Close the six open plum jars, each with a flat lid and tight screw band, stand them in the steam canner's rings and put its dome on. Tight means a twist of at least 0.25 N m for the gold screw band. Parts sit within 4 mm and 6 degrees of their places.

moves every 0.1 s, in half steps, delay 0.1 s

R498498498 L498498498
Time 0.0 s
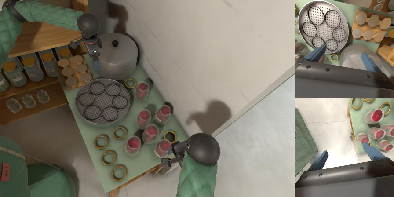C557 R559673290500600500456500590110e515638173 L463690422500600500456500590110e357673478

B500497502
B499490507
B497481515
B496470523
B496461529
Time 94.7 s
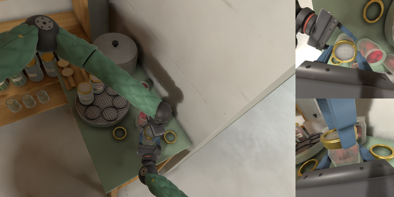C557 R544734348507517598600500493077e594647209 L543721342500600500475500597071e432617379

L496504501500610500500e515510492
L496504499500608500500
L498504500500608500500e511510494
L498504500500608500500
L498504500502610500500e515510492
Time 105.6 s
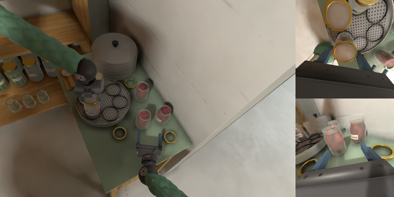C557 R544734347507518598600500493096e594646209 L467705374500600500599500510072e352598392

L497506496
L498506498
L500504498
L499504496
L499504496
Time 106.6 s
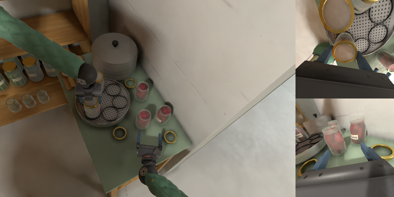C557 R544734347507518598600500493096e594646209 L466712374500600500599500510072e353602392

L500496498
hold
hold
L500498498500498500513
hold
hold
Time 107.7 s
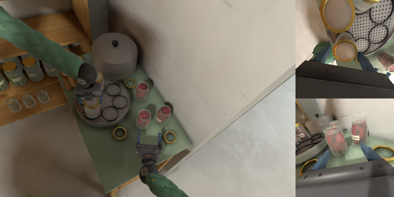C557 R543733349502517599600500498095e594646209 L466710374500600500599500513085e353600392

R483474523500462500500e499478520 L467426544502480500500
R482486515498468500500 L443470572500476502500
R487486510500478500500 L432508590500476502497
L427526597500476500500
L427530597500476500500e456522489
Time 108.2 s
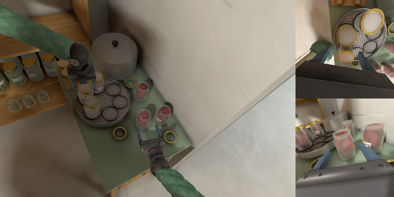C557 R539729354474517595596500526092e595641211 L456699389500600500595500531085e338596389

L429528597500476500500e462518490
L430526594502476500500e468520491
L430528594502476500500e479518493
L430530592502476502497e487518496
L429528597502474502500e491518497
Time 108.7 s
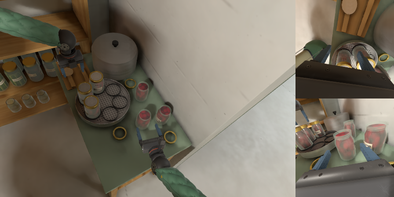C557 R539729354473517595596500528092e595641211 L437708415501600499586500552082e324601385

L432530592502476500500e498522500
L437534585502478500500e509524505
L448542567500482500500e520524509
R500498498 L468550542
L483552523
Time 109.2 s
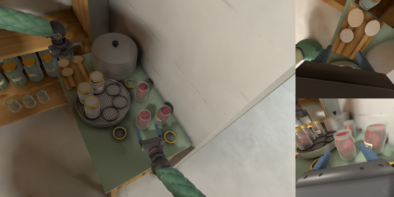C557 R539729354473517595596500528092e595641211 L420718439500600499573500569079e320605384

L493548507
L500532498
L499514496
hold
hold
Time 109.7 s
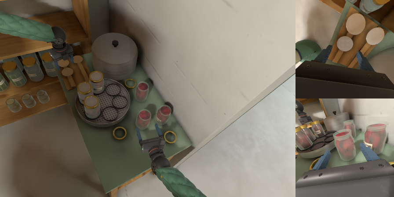C557 R539729354473517595596500528092e595641211 L417729443500600499572500569079e323610385

hold
hold
R496502511 L501508496
R490508526 L503518495
R486512539 L502524498e534514513
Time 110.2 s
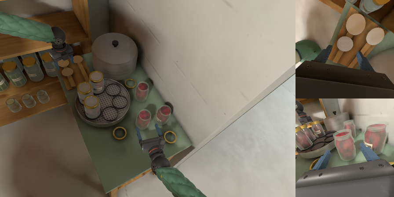C557 R539729355473517595596500528092e595641212 L417730443500600500572500569079e323611385

R487512545 L502524498
R485510543 L502524498
R488508538 L499526496
R490506528500500500500e483508543 L499526496
R494504515 L499524496
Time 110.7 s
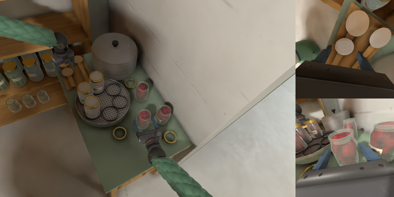C557 R535733367473517595596500528092e590646222 L418738443500600500572500569079e326613386

R497500507 L499522496
L499518496
L502508498
hold
hold
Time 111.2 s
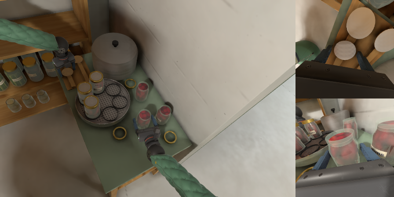C557 R534734370473517595596500528092e589646225 L418744443500600500572500569079e329616386

R498496498500500500460 L499496496502500500460
R498496498500500500460 L499496496502500500460
R499496496500500500460 L499496496500500502460
R499498496500500500490 L500496498500500502460
R499498496500500500490 L500494498500500500490
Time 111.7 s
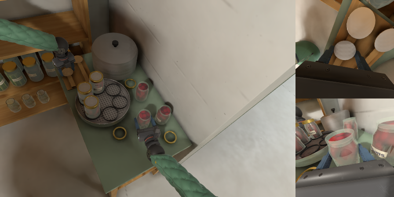C557 R534734370473517595596500528076e589646226 L418744443500600500572500569065e328616386

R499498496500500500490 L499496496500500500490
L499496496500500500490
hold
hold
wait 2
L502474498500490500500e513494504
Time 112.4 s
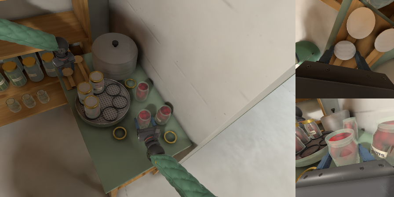C557 R534734370473517595596500528076e589646226 L418744443500600500572500569064e328616386

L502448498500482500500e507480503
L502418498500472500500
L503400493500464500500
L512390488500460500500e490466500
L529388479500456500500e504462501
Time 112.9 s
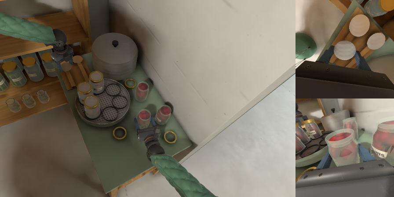C557 R534734370473517595596500528076e589646226 L418730442500600500557500582066e323610385

L549402466500456500490e519468507
L570416454498456500490e539476514
L584442446498456502490e562482522
L594462440500456502500e573486525
L597478436500458500500e581490525
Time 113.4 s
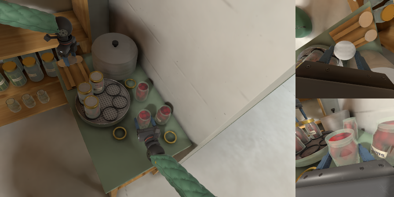C557 R534734370473517595596500528076e589646226 L433706433500600500519500598064e326600385

L599486433500456498500e585498525
L599490433500454498500e591500524
L599490433500456500500e599500522
L600490431500456500500e602500520
L603490433500456498500e602500516
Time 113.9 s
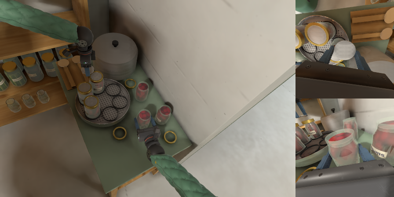C557 R534734370473517595596500528076e589646226 L462703414499600501474499597064e349597391

L601490433500454498500e607502513
L601490433500454500500e605504509
L599490433500456500500e610508506
L601492433500456500500e614510502
L599490435500456498500e609504497
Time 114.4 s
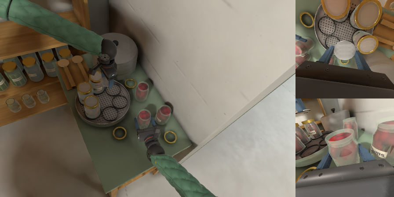C557 R534734370473517595596500528076e589646226 L486702399499600500440499580064e369596393

L599490433500456498500e612506492
L601488435500456498500e610506488
L597490436500456500500
L595494436502456500500
L593498436502458500500e612516476
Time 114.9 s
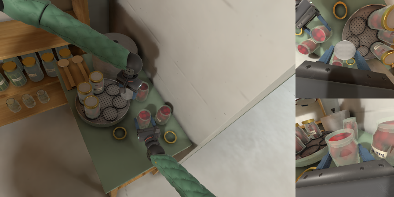C557 R534734370473517595596500528076e589647226 L513700381500600500413500549064e396595390

L584504444500466498500e599522476
L570512454500476498500e585526476
L547530466500488498500e569534479
L535540476e554544483
L516540487e537546490
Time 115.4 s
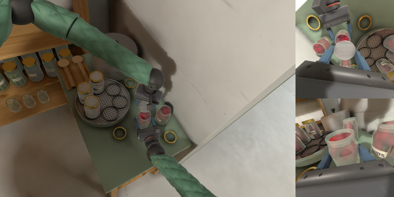C557 R534734370472517595596500528076e589647226 L534703368500600500403500524064e418597385

Re494500511 L501532496500500500500e523534494
L496520499
L496506499
hold
hold
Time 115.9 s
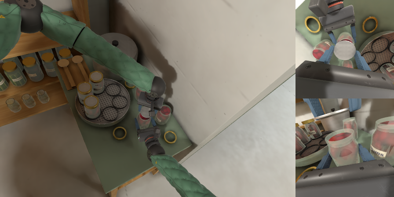C557 R534734370473517595596500528076e589646226 L536711366500600500403500524064e422602383

hold
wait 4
L494496501
hold
hold
hold
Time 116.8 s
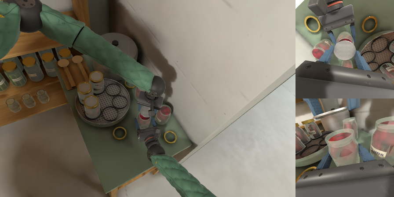C557 R534734370473517595596500528076e589646226 L536711366500600500403500524064e421602384

L496508501
L494516501
L494520501
L494518503
L494516503
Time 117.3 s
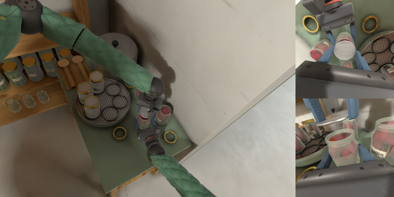C557 R534734370473517595596500528076e589646226 L535714367500600500403500524064e421604384

L496514501
L496512499
L496510499
L496510501
L498510500500500500512
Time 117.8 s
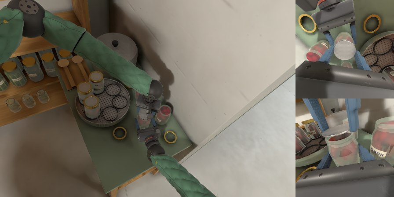C557 R534734370473517595596500528076e589646226 L535719367500600500403500524064e421607384

hold
hold
hold
L494494499502498500500
L485478492502492500500e502494500
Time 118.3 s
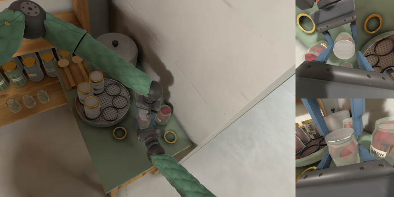C557 R534734370473517595596500528076e589646226 L535720367500600500403500524076e422608383

L473464484500486500505e488484504
L446468468500478500500e467482511
L419484452500472500503e454486516
L404498445500470500500e448492517
L404508443498470500500e452500514
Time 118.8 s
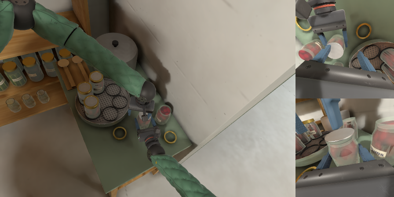C557 R534734370472517595596500528076e589646226 L524715361500600501400500508084e414601386

L419526452498474500500
L442542467500484500500
L464558479500492500500
L484562488500498500503e516546497
L493552495e519540495
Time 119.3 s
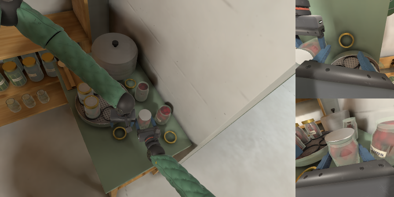C557 R534734369473517595596500528076e590647225 L506724350500600501401500489084e404604389

L498538498e517536495
L496520501e514526496
L496504499
hold
hold
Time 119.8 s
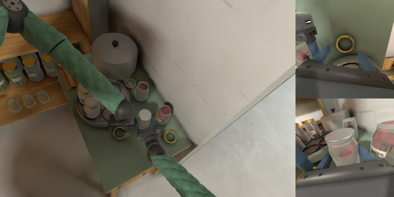C557 R534734369473517595596500528076e589646226 L505733350500600501401500489087e406609389

hold
hold
hold
L500498498
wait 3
L496508501
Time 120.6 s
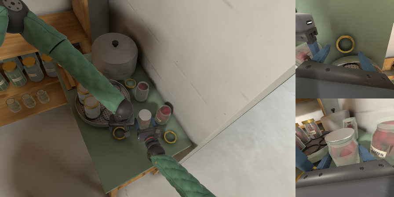C557 R534734369473517595596500528076e589646226 L505733350500600501401500489087e406610389

L496520499
L496526499
L498526498
L498526498
L498526498e514522496
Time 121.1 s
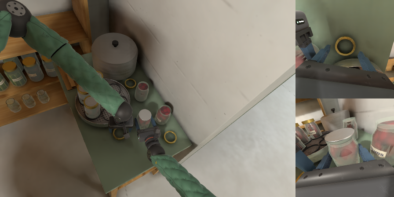C557 R534734369472517595596500528076e589646226 L505740350500600501401500489087e407614388

L498528498e519526493
L498528498e515528493
L498524498e513528494
L496520499498500500460e511526494
L496508501500500500460
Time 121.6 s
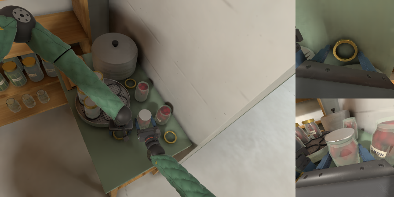C557 R534734369473517595596500528076e589646226 L505747349500600500401500489087e409618388

L498502500500500500460
L498500498500500500460
L498498498500500500490
L498498498500500500490
L498494498500498500490
L498474500500490500500
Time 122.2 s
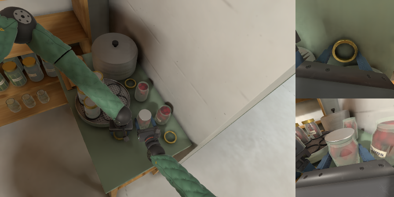C557 R534734369473517595596500528076e589646226 L505748350500600500401500489072e409619387

L498450500500480500500
L502422502500468500500e489466506
L509400505500458500500e489452506
L520388513500452500500e494452503
Re494504513 L534388521500450500500e504456499
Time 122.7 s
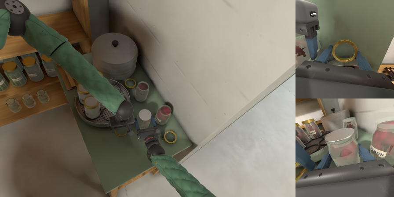C557 R534734369472517595596500528076e589646226 L506733350500600500406500467072e406610389

L554402532500450500500e521468495
Re496506511 L571416541500448500500e541478489
L581440548500452500500e558488483
L585458551500454500500
L576474546502468498500
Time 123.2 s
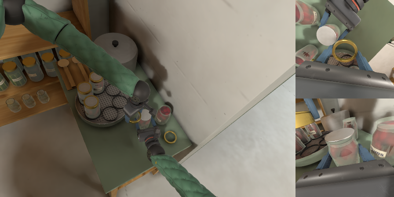C557 R534734369473517595596500528076e589646226 L522710359499600500431499428072e411600387

L556496531502484498500
L527514518502494498500
L505524507
L496520501500500500500
hold
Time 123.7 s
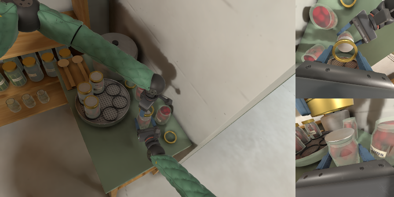C557 R534734369473517595596500528076e589646226 L535710367500600500444500417072e419604384

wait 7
L496498499
hold
hold
hold
L496504499e514514496
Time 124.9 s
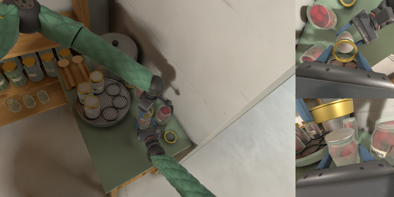C557 R534734369473517595596500528076e589646226 L535711367500600500443500417072e420604384

L496512499e515514493
L498518498
L498520498
L500514500
L498516500
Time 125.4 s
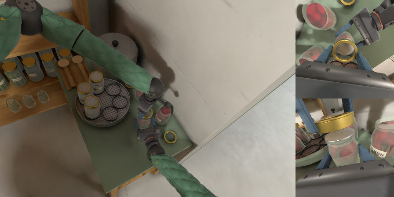C557 R534734369472517595596500528076e589646226 L535715367500600500444500417072e421605384

L496516499
L496516499
L498516498
L498514498500506500500
L496510499502536500500e515518493
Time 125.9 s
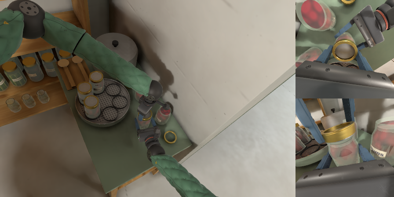C557 R534734369472517595596500528076e589646226 L535720367500600500443500418072e421609384

Re496508511 L496506501502570500500e511518494
L496504501500594500500
L496502501498604500500e506524497
L496502501498610500500
L496502501500610500500e511518494
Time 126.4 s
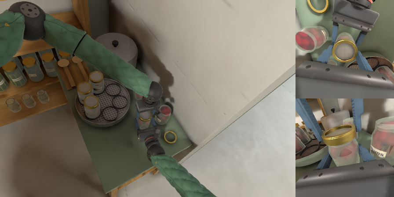C557 R534734369473517595596500528076e589646226 L535721367500600500403500477072e421610384

Re494504511 L494502501500612500500
L494502501500608502500e513516494
Re499508506 L494502499500610502500
L494502499500608502500e513514494
Re497508509 L494502499500610500500
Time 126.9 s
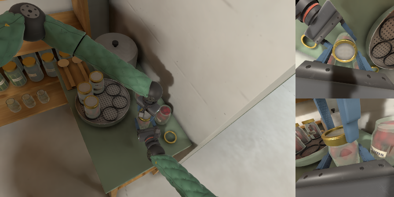C557 R534734369472517595596500528076e589646226 L535721367500600500430500571072e421611384

L494502501500608502500e513516494
L492502501502610502500
L492502501500610502500e513512494
L492502501502606502500e514512496
L492502501502608500500e510518496
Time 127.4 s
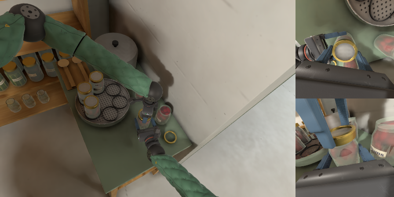C557 R534734370472517595596500528076e589645226 L535721366500600500523500597072e421612384

L492502501502608500500e508520497
L492502503502610502500e513512494
L494502503502608502500e511516494
L494502503502608500500e513514494
Re495506507 L492502503502608500500
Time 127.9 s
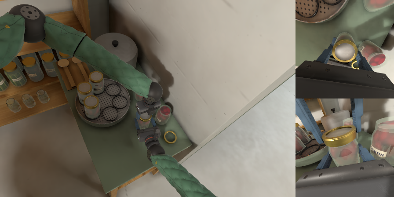C557 R534734370472517595596500528076e589646226 L535721366500600500595500532072e421613384

L494502503500606500500e510518496
L494502503500608500500e508518497
L494502503500608500500
L494502503502608500500e511512494
L494502503502608500500
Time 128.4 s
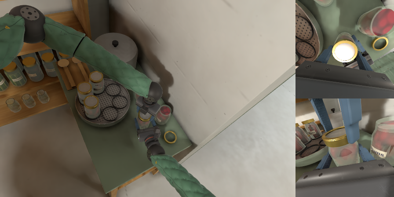C557 R534734370472517595596500528076e589647226 L535721366500600500578500438072e420614384

L494502503500602500500e512514496
L494502501500590500510
L496502501500560500500
L496502501500524500500
hold
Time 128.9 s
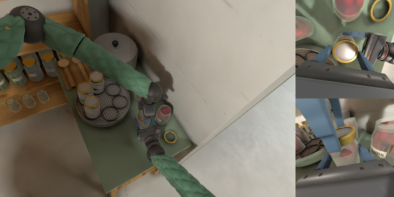C557 R534734370473517595596500528076e590647225 L535722367500600500515500401082e420614384

L496494499500498500500
L498492498500470500500e513506494
L498492498500434500500e515504493
L498494498500410500500e515506493
L498498498500400500500
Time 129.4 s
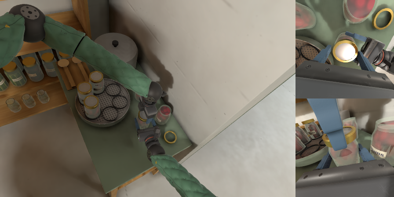C557 R534734370472517595596500528076e589646226 L535722367500600500545500411082e420613384

L498496500502396500500e513514494
L496498501502394500500
L498496500500396498500e510512496
L496500499500396500500
L498496498500394500500e513510494
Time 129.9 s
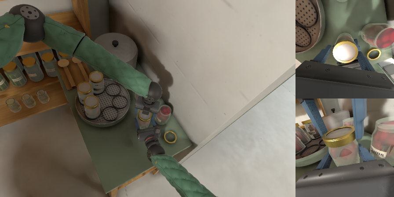C557 R534734370473517595596500528076e589647225 L535722367500600500600500497082e420613384

L500494498500394500500
L498496498500394500500e515510493
L496500499500396500500
L498496500500394500500e512510496
Re496506513 L496498501500396500500
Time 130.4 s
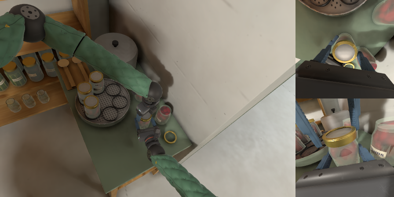C557 R534734370472517595596500528076e589646226 L535722367500600500565500576082e421612384

L498496498502400500500
L498494500502410500460
L496502499500442500460
L496496501500478498460
L498496498500496498460
